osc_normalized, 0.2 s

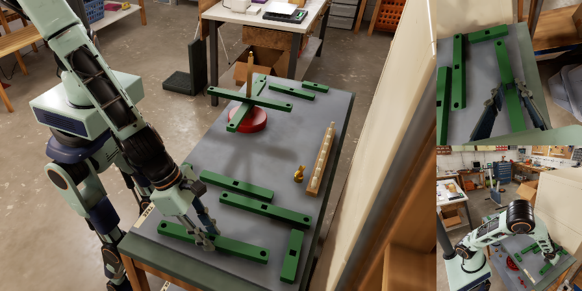R 532 -223 51, 47 5 -88, 11 -99 0, 29. Base. Camera 745 -622 707, -32 70 -64, 91 41 -1

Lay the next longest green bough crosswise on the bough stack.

[0.027, 0.139, 0.156, 0.000, -0.001, 0.046, 0.70, 0.000, 0.000, 0.000]
